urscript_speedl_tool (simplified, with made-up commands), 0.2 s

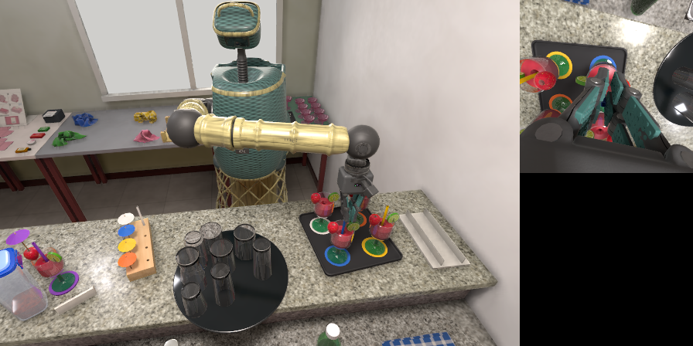R 246 627 609, 0 100 -10, -100 0 -3, 7. Base. Camera 1954, -2 61 79, 100 2 0

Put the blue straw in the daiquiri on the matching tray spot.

speedl(in_tool([-0.008, -0.002, 0.084, 0.00, 0.00, 0.00]), a=5)
rq_move(239)
set_base([0.000, 0.000, 0.00])
